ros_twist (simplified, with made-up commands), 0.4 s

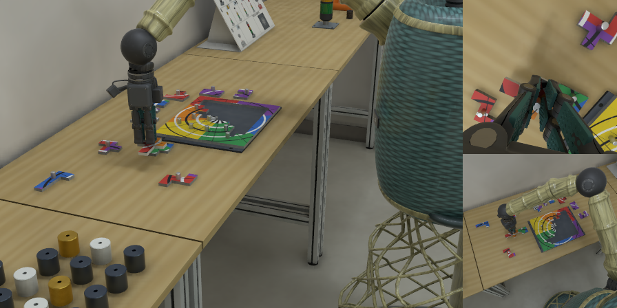R 767 -53 75, 0 1 -100, -8 -100 -1, 11. Base. Camera 484 1478 747, 4 -90 -43, -100 -4 -1

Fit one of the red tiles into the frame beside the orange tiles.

twist: {linear: {x: -0.072, y: -0.140, z: 0.001}, angular: {x: 0.01, y: -0.02, z: 1.44}}
gripper: {position: 0.007}
cmd_vel: {linear: {x: 0.000, y: 0.000}, angular: {z: 0.000}}
